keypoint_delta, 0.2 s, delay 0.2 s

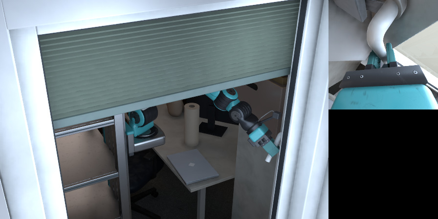R 393 806 1231, 63 61 -49, -39 -29 -87, 18. Camera 2189, -1 46 89, 100 2 0

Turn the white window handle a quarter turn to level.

R504481503445516458464517492
